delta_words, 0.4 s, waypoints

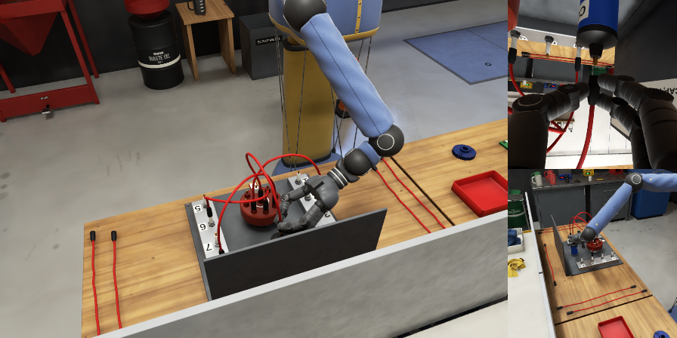R 48 812 674, -79 45 -41, 46 2 -89, 7, tips 0 -15 176, 15 16 177, -15 15 178. Base. Camera 1003, -3 67 74, 100 4 0

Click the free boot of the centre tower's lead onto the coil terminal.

R right 2 down 20 away 1 tipaway 2 tipleft 4 close 7t500524487i500483493m500478490 B500500500
